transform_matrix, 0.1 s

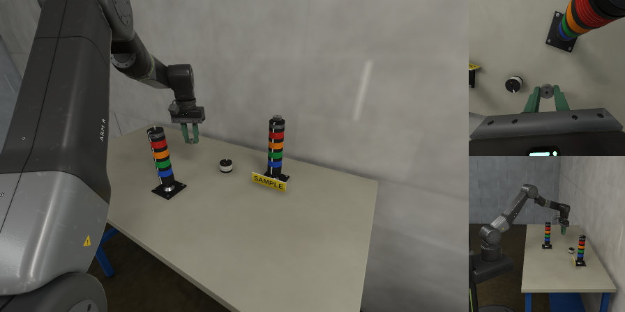R 714 -105 144, 0 0 -100, 27 96 0, 26. Camera -37 -194 481, 87 -8 -49, -11 -99 -4
matrix: -0.962 0.274 0.003 0.714 0.274 0.962 0.000 -0.105 -0.003 0.001 -1.000 0.144; gripper: 0.026

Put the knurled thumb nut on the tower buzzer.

matrix: -0.968 0.249 0.002 0.701 0.249 0.968 0.001 -0.091 -0.002 0.001 -1.000 0.190; gripper: 0.000
